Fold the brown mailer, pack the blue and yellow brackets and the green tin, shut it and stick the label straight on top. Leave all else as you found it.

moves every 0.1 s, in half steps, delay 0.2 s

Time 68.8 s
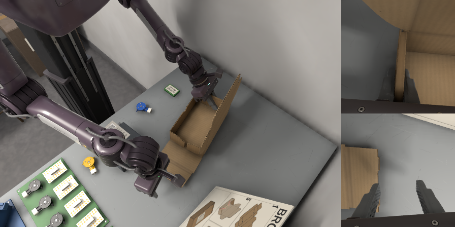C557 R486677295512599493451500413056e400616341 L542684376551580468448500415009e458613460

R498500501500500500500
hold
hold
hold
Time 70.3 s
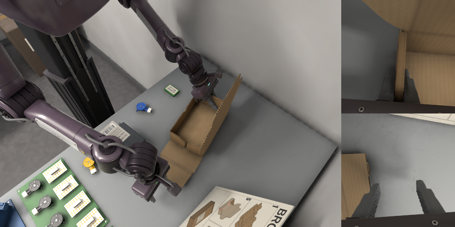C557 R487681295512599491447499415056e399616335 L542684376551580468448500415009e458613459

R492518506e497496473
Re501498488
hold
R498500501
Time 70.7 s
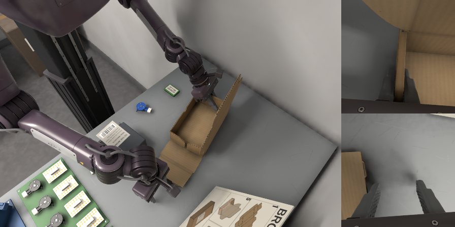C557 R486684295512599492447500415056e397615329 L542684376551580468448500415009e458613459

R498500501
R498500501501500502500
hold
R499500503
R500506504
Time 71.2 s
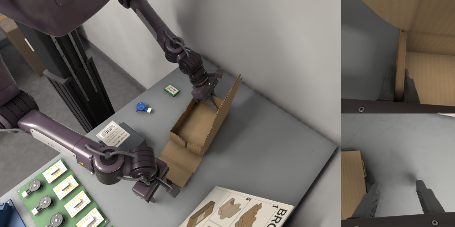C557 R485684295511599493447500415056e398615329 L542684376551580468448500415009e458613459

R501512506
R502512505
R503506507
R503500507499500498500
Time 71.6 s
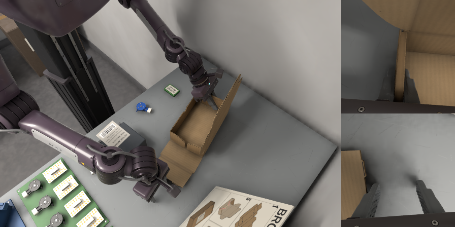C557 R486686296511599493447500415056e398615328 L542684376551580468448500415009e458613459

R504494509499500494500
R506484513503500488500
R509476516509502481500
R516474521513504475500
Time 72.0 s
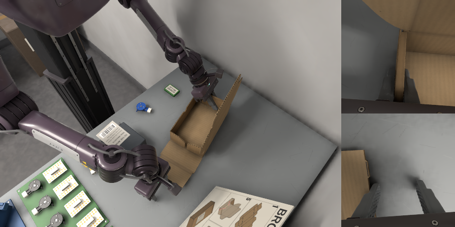C557 R487686297514599493447502415056e396615329 L542684376551580468448500415009e458613459

R519478529515506474500
R520484531513510475500
R520490531511516475500
R520482531507520477500
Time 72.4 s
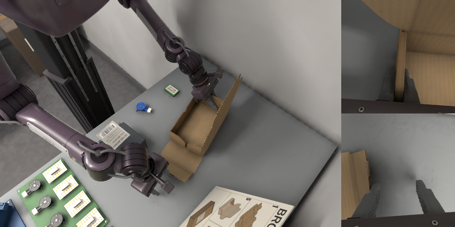C557 R490681302532595501446519418055e394615339 L542684376551580469448500414009e458613459

R518470527502522479500
R519458529498524481500
R521452532494524485500e460490504
R526454539491524489500e464490483
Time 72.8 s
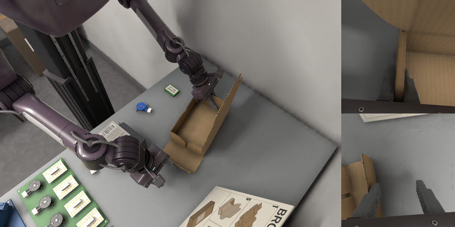C557 R494676308547588499438532428056e387614345 L542684376551580469448500414009e458613459

R531460545489522490500
R533470549489522490500
R530482548491522489500
R529498546499520487500
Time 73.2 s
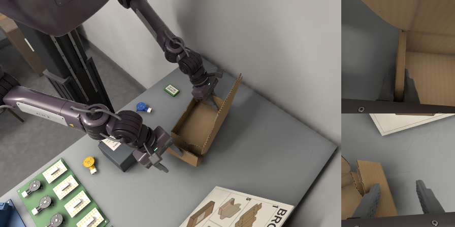C557 R501666317554582482428534439056e382613340 L542685376551580469449500414009e458613459

R526510545504518489500
R524516540
R522516534
R518514531500500500500
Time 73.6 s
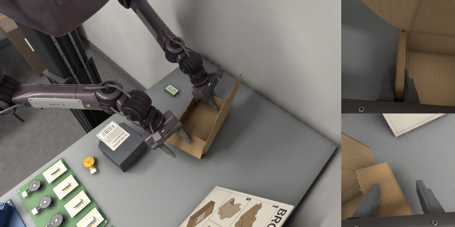C557 R507667327557579476424539448056e387614341 L542685376551580469449500414009e458613459

R516512530
R517510528
R515512524498498501500
R509514516495496502500 L497502497498502496500
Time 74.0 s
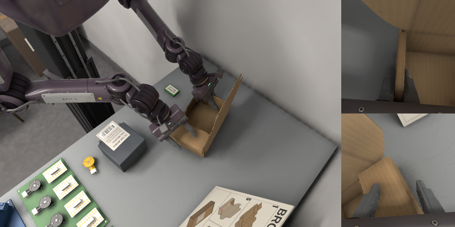C557 R511669333557578476424540448056e392615344 L542685376551580469449500414009e458613459

R506516508491494504500
R503518503486488508500
R504516500483482510500
R505512496481480511500
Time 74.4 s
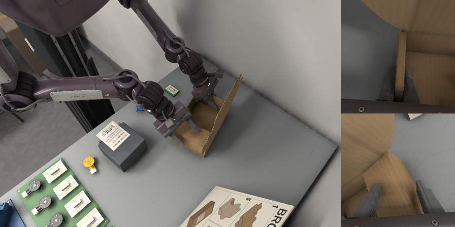C557 R513672336556578474425535443056e396616343 L542685376551580469449500414009e458613459

R503508492479478512500
R502506490477476512500e521502464
R501504488478476514500e521500462
R501498488478476514500
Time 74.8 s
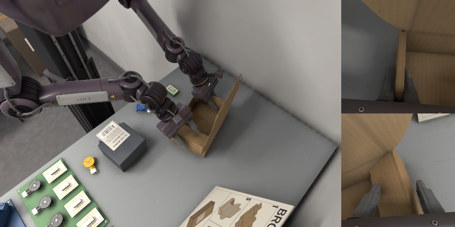C557 R514675335554579471434519428056e400616336 L542685376551580469448500414009e458613459

R499498487480480513500
R498502490488490507500
hold
hold
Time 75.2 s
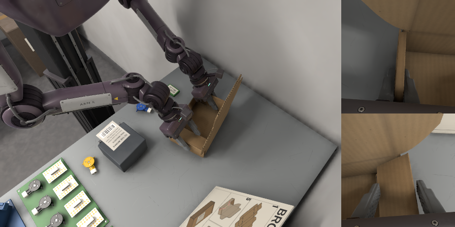C557 R515674334552579468446502416057e403616331 L542685376551580469448500414009e458613459

R491504495498498501482
R488504499497496503500
R490506502497498503500
R495510504
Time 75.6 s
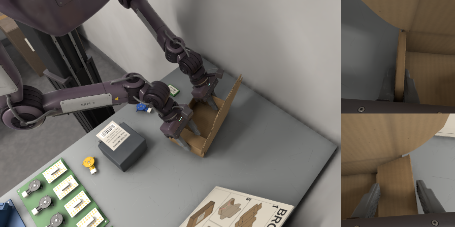C557 R515674334553579469448501415057e403616331 L542685376551580469448500415009e458613459

R497514508
R501514506
R503510507
R502512504
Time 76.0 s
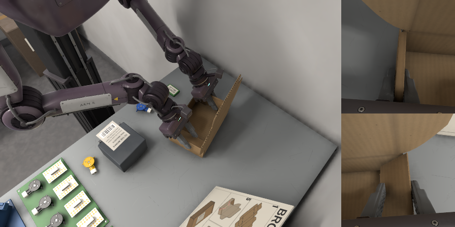C557 R514676335552579468448500415039e404616331 L542685376551580468448500415009e458613459

R499512503
R498512501
hold
hold
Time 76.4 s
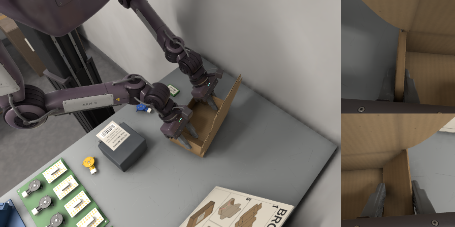C557 R515678335552579468448500415039e404616332 L542685376551580469448500415009e458613459

hold
R502498495500500500490
R503498488500500500490
R500496485500500500490
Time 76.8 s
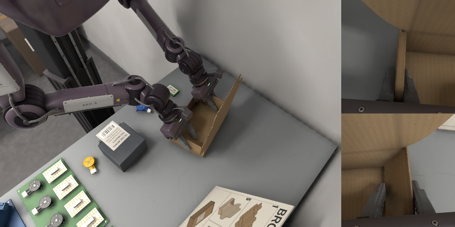C557 R515679335552579468448500415039e404616332 L542685376551580469448500414009e458613459

R495494485500500500473
R493496488
R493498488
R493498490
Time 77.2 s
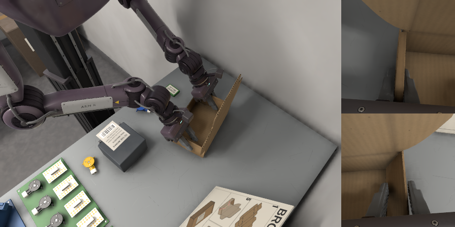C557 R515678333552579469449500414030e403616331 L542684376551580468448500415009e458613459

hold
hold
hold
hold
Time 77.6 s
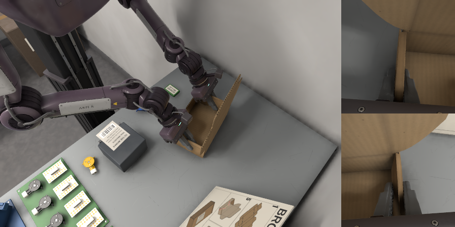C557 R514678332552579469448501414014e402616331 L541684376551580468448500415009e458613459

R497500499498500501494
hold
R498500501498500501504
hold
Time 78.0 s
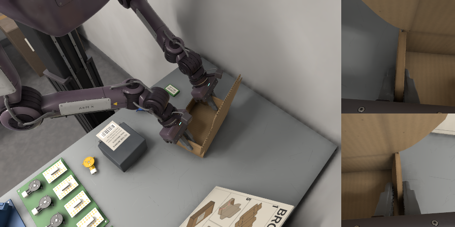C557 R514678331552579469448500414013e402616331 L541684376551580468448500415009e458613459

hold
hold
R498498501500500500504
hold
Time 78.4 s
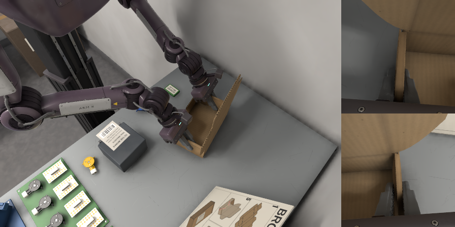C557 R514678331552579469448500414013e402616331 L541684376551580468448500415009e458613459

hold
hold
hold
hold
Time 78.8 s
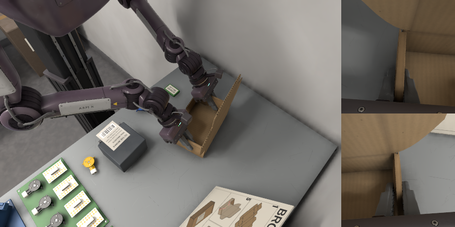C557 R514678331552579469448500414012e402616331 L542684376551580468448500415009e458613459

hold
hold
hold
hold
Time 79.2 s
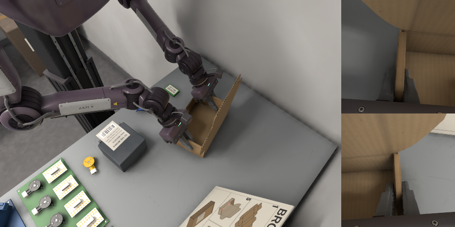C557 R514678331552579469448500414011e402616331 L542684376551580468448500415009e458613459

hold
hold
hold
hold
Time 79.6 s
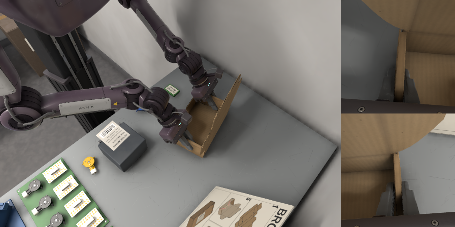C557 R514678331552579469448500414011e402616331 L542684376551580468448500415009e458613459

hold
hold
hold
hold
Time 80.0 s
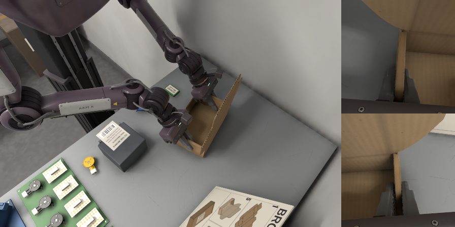C557 R514678331552579469448500414010e402616331 L542684376551580468448500415009e458613459

R500510500
R502518499
R499520498
R499522498
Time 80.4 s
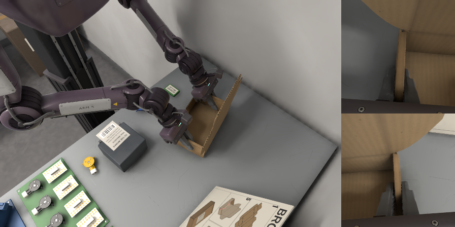C557 R515679331553579469448501414010e403616331 L542685376551580469448500414009e458613459

R499522498
R497522499
R498524501
R498530501
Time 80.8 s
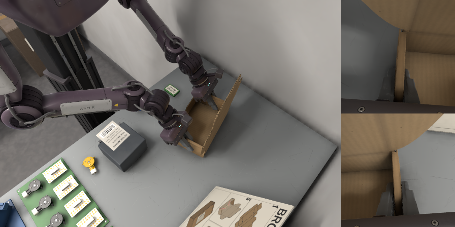C557 R515681331553579468448500415010e403616332 L542685376551580469448500414009e458613459

R498534501
R496534502
hold
R496526502
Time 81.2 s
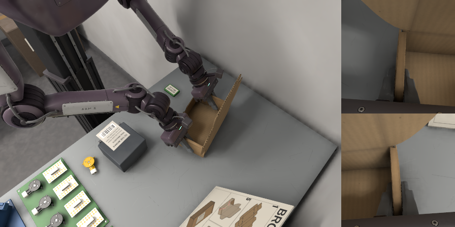C557 R515684331552580469448500415010e404616333 L542685376551580469448500414009e459613459

hold
hold
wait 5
R497514499497500497526 L499500498498502496527
R497506499 L501496497
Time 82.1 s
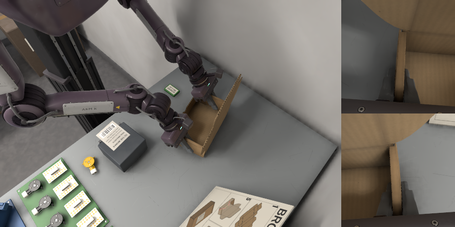C557 R515685331551580469448500415009e404616333 L542685376551580469449500414009e458613459

R497498499 L501494497498500496500
R496486502498500496500 L499486498
R490460507502500499500 L489464505501500502500
R481438511504500505500e487496481 L480440509503500507500
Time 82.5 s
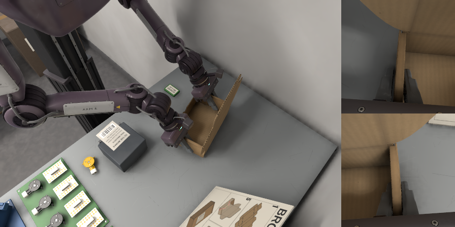C557 R515684331551580469448500415019e404616332 L542683376552580469449500414029e458613460

R478424510505500511500 L479424512507500510500
R480424509507500512500 L481424511507500512500
R487448506506500508500 L488448507507500510500
R495474502502500505500 L493476503
